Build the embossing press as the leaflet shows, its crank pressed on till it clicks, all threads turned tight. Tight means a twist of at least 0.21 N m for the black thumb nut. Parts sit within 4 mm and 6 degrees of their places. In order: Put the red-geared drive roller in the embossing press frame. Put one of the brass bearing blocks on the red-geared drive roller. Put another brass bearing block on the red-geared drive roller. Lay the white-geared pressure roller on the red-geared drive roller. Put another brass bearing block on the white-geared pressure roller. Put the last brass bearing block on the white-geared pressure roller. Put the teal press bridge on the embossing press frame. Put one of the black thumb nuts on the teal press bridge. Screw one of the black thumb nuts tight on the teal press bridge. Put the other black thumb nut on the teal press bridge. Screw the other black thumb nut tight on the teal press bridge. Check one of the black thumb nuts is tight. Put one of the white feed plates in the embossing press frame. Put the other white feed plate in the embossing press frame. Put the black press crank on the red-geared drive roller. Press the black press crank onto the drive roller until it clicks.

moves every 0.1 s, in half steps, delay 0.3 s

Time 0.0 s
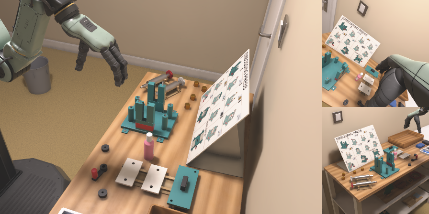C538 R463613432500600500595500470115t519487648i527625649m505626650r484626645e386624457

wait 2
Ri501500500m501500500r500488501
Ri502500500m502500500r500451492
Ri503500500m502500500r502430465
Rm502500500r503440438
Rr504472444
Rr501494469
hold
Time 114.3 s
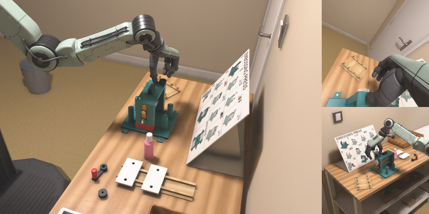C538 R508654495500600500566500575047t522523649i531589649m508588650r487548580e409623471

R506500531
R475496509
R461496499t501501500
R460500507t504501500
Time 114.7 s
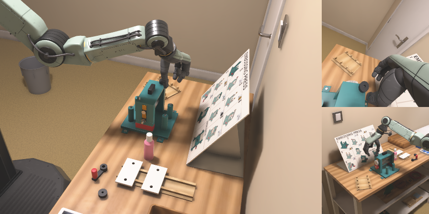C538 R519654490499600500565500576046t520523649i531589649m508588650r487548580e419614469

R471502522t505501500
R482504536t506502500
R494502541
R503500538t504507499
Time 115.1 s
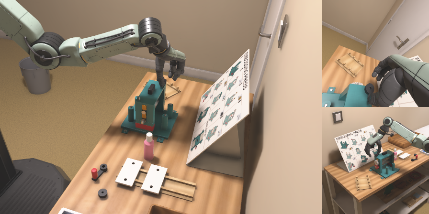C538 R513653491501600500566500576047t516522649i531589649m508588650r487548580e414619470

R492500509t501507499
R468500469t499502500
R491500444t498499500
R547500440t498498500
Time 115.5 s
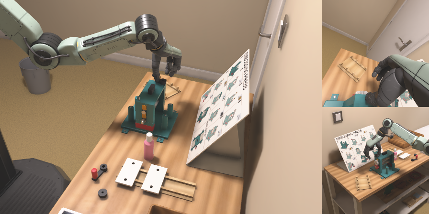C538 R511653499500600500566500576046t522523649i531589649m508588650r487548580e412620473

R572500463
R552502511t499499500
R516500533
R482496516
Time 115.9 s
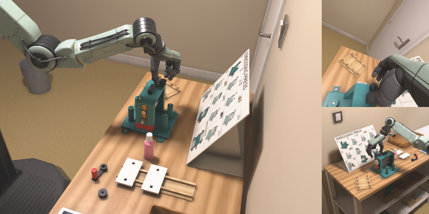C538 R512653489500600500566500576045t521524648i531589649m508588650r487548580e414619469

R465496500
R460500502
R467502516t506501501
R480502533
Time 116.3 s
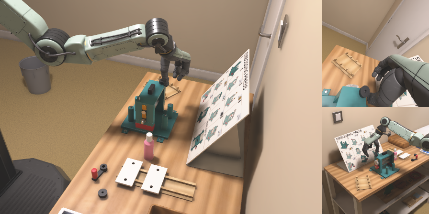C538 R517654491500600500565500576046t516523648i531589649m508588650r487548580e418616469

R491502542t506503500
R500502541t505507500
R497500523
R477500488t499504500
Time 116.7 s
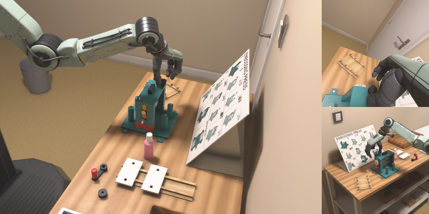C538 R511653494500600500566500576051t518519649i531589649m508588650r487548580e412620471

R473500460t497500500
R497498446t497498500
R515498454
R514500478
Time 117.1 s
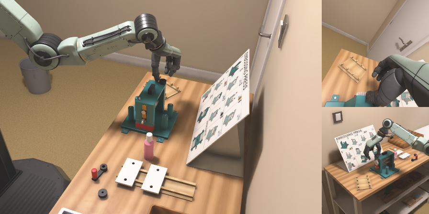C538 R509654498500600499566500576044t523526649i531589649m508588650r487548580e411622472

hold
hold
hold
hold
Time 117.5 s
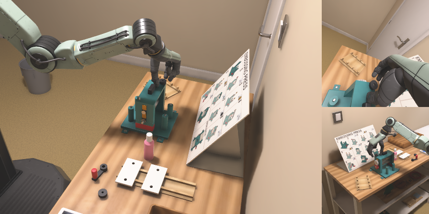C538 R509653489500600500566500575045t520524649i531589649m508588650r487548580e411621469

R503500499500478500500t500502500m500499500
R503502499500454500500t500503500i500497501m500497500
R503500499500438500500t500507499i500498500r500501499
R500500500500430500500t501515497i499493499m500493498r500501497
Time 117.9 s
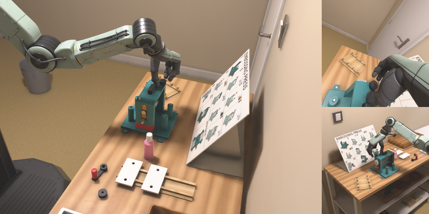C538 R509653489500600500566500576045t520524649i531589649m508588650r487548580e411621469

R500498500502434501500t499499500i500499500m500499500r500500499
R500498500502442501500t499495501m500501501r500500501
R500498500500448500500t499492501m500503501
R499500502497452501500t500497500
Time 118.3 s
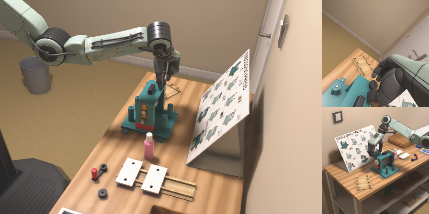C538 R510654489500600500527500596034t520531648i531585649m508585649r487549578e422611466

R500498500500458500500r500500501
R500498500500464500500
R500500500500474500500
R500498500500488500500
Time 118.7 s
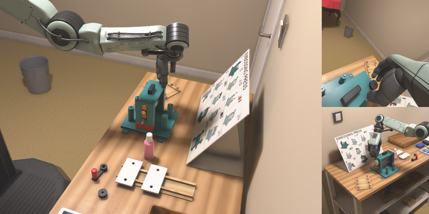C538 R510654489500600500486500599040t519526649i531586650m508585650r487549579e433596466

hold
hold
hold
Rt500503500i500496500m500497500
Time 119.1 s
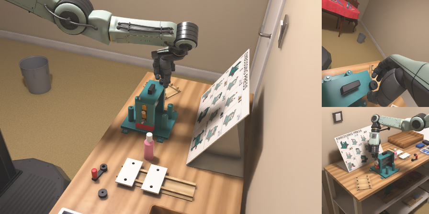C538 R510653489500600500467500594040t520526648i531586650m508586650r487549580e440585467

Rt500504500i500495500m500495500
Rt500504500i500495500
Rt500504500i500495500m500495500
Rt500503500i500495500m500495500
Rt500503500i500495500m500495500
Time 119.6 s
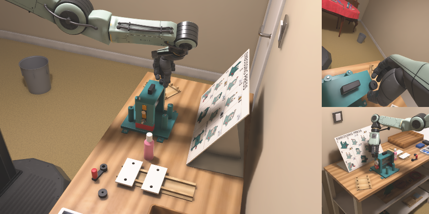C538 R510653489500600500467500594035t520529648i531583650m508583650r487549580e440586467

Rt500503500i500495500m500495500
Rt500504500i500495500m500495500
Rt500504500i500494500m500495500
Rt500505499i499497499m500497499
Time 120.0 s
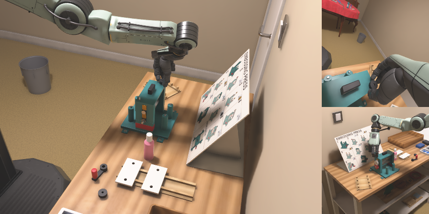C538 R510653489500600500467500594025t520533648i531577650m508577650r487549580e440586467

Rt501519494i498491496m499491495r500500497
Rt503532488i497485494m499485493r500500496
R501500498500508500500t504536486i497482493m499483492
R500500500500522500500i497481493m499483492r500500497
R500500500500532500500r500500497
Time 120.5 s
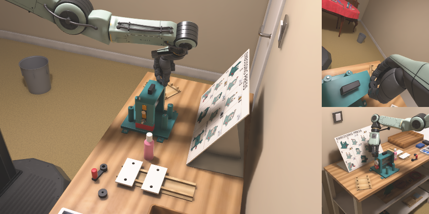C538 R510653489500600500467500594019t520535648i531573650m508574650r487549579e440586467

R500500500500540500500t504534486r500500497
R500500500500548500500r500500497
R500500500500550500500r500501497
R499500502500554500500
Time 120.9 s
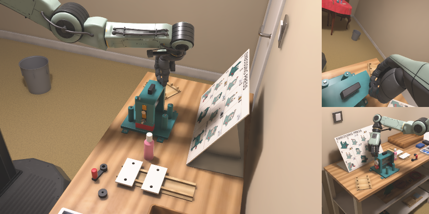C538 R510653489500600500481500598016t519537648i531572650m507572649r487549575e435594466

R501500503500562500500r500501497
R502500501500570500500
R502500501499576497500
R502500501499578497500m500485493r500501498
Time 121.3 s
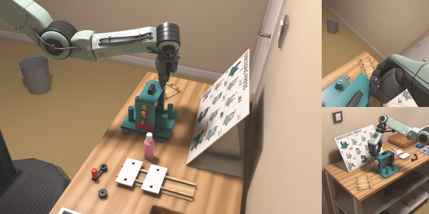C538 R509653489499600500519500598015t519537648i531572650m507572649r487550571e424608466

R502500501500578500500
R502500501500576500500
R502500501498574499500
R502500501498574499500
